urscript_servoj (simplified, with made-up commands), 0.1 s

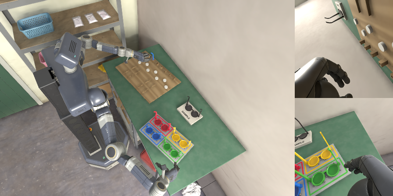R joints 96 78 -55 23 99 -99 -22, 256 -688 126, 20 71 -67, 84 -48 -26, 96, tips 15 -12 123, 21 106 124, 4 106 125, -13 107 122, -28 104 102. L joints 50 76 -100 89 2 -2 -7, 657 113 158, 97 -3 -23, 3 100 -1, 19, tips 15 -30 124, 24 -64 125, 6 -64 125, -10 -40 66, -21 -39 60. Torso joints 575. Base. Camera 5 -861 1274, 30 46 -83, 84 -54 0
right: servoj([1.6818, 1.3681, -0.9625, 0.3977, 1.7329, -1.7261, -0.3868])
right: rq_move(0)
right: set_thumb([0.015, -0.012, 0.123])
right: set_index([0.021, 0.106, 0.124])
right: set_middle([0.004, 0.106, 0.125])
right: set_ring([-0.013, 0.107, 0.122])
right: set_little([-0.028, 0.104, 0.102])
left: servoj([0.8724, 1.3207, -1.7397, 1.5597, 0.0298, -0.0432, -0.1281])
left: rq_move(204)
left: set_thumb([0.015, -0.030, 0.124])
left: set_index([0.024, -0.064, 0.125])
left: set_middle([0.006, -0.064, 0.125])
left: set_ring([-0.010, -0.040, 0.066])
left: set_little([-0.021, -0.039, 0.060])
set_torso([0.575])
set_base([0.000, 0.000, 0.0000])

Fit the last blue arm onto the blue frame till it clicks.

right: servoj([1.6802, 1.3688, -0.9626, 0.3946, 1.7328, -1.7259, -0.3882])
left: servoj([0.8945, 1.2670, -1.7497, 1.4318, -0.0032, 0.1011, -0.1586])
left: rq_move(203)
left: set_ring([-0.010, -0.040, 0.065])
left: set_little([-0.021, -0.039, 0.059])
set_base([0.000, 0.000, 0.0001])
